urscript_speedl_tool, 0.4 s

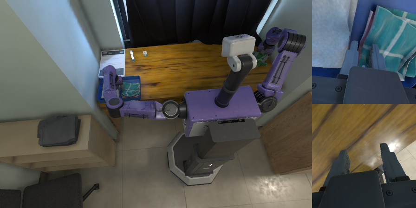R 701 1018 897, 0 100 -1, 86 0 -50, 56. L -315 1138 748, 18 98 1, 98 -18 8, 22. Base. Camera 1179, -4 88 47, 100 4 0

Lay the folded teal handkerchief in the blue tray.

speedl(in_tool([0.000, 0.000, 0.000, 0.00, 0.00, 0.00]), a=5) # right
rq_move(104) # right
speedl(in_tool([-0.016, 0.043, -0.078, 0.24, -0.01, 0.00]), a=5) # left
rq_move(173) # left
set_base([0.000, 0.000, 0.000])
